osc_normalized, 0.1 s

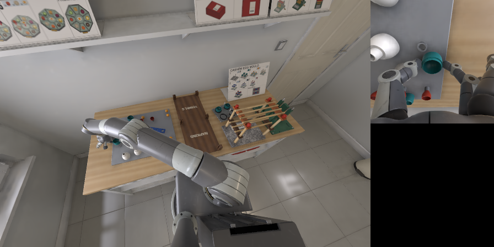R 461 659 40, 14 2 -99, -10 99 0, 48, tips 0 -37 176, 30 122 158, 0 34 178, -30 123 158. Base. Head -5 57. Camera 10 152 922, 54 -4 -84, -8 -100 0

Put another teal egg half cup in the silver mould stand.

[0.000, 0.001, 0.030, 0.000, 0.000, 0.000, 0.59, 0.000, 0.006, -0.001, 0.000, -0.013, 0.008, 0.000, -0.006, -0.002, 0.000, -0.013, 0.009, 0.000, 0.000, 0.000, 0.000, 0.000]
